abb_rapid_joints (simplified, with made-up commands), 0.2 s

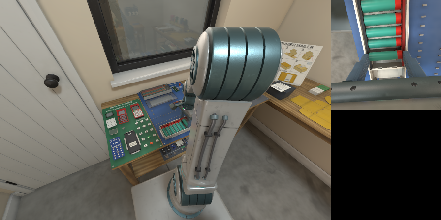R joints 19 5 -8 133 1 43 -122, 359 -145 44, 0 0 -100, 100 8 0, 64. Torso joints 356. Base. Camera -2 121 586, 64 -25 -72, -37 -93 0
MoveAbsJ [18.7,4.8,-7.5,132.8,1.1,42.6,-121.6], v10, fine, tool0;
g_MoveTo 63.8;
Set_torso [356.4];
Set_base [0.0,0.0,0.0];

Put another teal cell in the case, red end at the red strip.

MoveAbsJ [18.8,5.2,-7.5,133.1,1.2,41.8,-121.7], v30, fine, tool0;
g_MoveTo 78.8;
Set_base [0.1,0.0,0.0];
